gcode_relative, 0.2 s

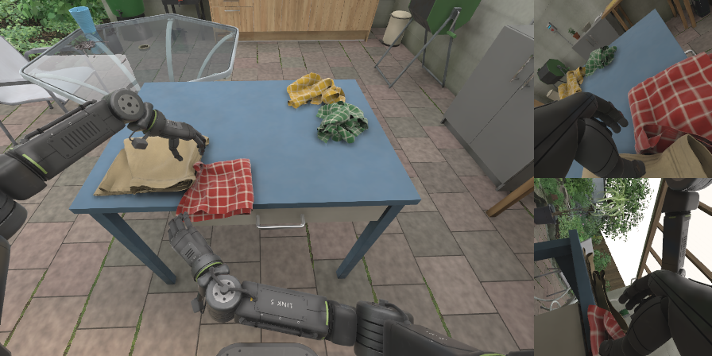R 403 196 815, 82 20 -53, 24 73 64, 50, tips 13 8 104, 17 71 106, 3 70 105, -11 71 102, -23 73 92. L 604 216 883, 2 -3 -100, -44 90 -3, 46, tips 13 -10 104, 17 -68 106, 3 -69 105, -11 -69 102, -23 -70 91. Base. Head 0 50. Camera 131 2 1344, 64 0 -77, 0 -100 0

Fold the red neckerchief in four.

T1 G91 G1 X1.1 Y1.6 Z-3.4 A6.3 B0.1 C0.1 S50.3
T2 G91 G1 X-2.6 Y-2.1 Z-1.0 A0.3 B-0.1 C-0.9 S45.7
